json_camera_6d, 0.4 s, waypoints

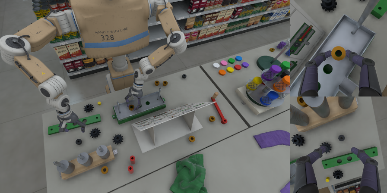R -375 180 818, -4 70 72, -100 -3 -3, 68, tips 0 -43 146, 0 42 147. L -88 67 1007, -28 83 48, -86 -43 25, 32, tips 0 25 145, 0 -24 146. Base. Camera 944, 3 -54 -84
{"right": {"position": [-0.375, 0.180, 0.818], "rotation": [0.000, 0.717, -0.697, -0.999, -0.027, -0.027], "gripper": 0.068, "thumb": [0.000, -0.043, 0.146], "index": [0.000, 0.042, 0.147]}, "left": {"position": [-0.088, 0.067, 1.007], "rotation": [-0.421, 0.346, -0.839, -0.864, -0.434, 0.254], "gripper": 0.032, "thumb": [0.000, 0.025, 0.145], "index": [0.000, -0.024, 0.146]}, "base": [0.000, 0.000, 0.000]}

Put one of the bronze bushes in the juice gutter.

{"right": {"position": [-0.375, 0.180, 0.818], "rotation": [0.000, 0.717, -0.697, -0.999, -0.027, -0.028], "gripper": 0.068, "thumb": [0.000, -0.043, 0.146], "index": [0.000, 0.042, 0.147]}, "left": {"position": [-0.090, 0.068, 1.009], "rotation": [-0.437, 0.390, -0.811, -0.864, -0.433, 0.257], "gripper": 0.017, "thumb": [0.000, 0.014, 0.142], "index": [0.000, -0.009, 0.142]}, "base": [0.000, 0.000, 0.000]}
